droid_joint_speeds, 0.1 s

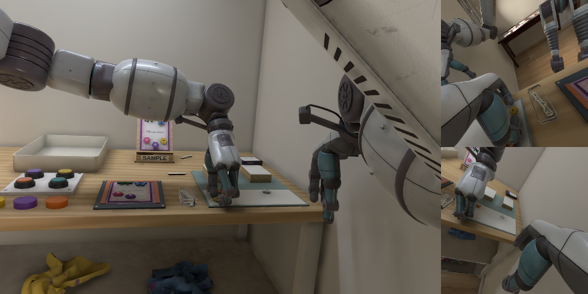R joints 6 44 12 124 43 -70 9, 536 -425 52, 1 0 -100, 99 12 1, 79, tips 22 8 153, 30 108 154, 6 108 154. L joints 85 6 -86 69 104 -79 -89, 597 -200 -2, -2 -2 -100, 83 56 -2, 17, tips 25 -32 133, 26 -84 135, 9 -54 93. Torso joints 497. Base. Camera -132 -341 279, 96 20 -20, 21 -97 7

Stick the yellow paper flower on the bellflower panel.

[0.00, 0.00, 0.00, 0.00, 0.00, 0.00, 0.00, 0.33, 0.000, 0.000, 0.000, 0.000, 0.000, 0.000, 0.000, 0.000, 0.000, 0.00, 0.00, 0.00, 0.00, 0.00, 0.00, 0.00, 0.90, 0.001, -0.026, -0.002, 0.006, 0.021, 0.003, 0.000, 0.000, 0.000, 0.000, 0.000, 0.000, 0.00]
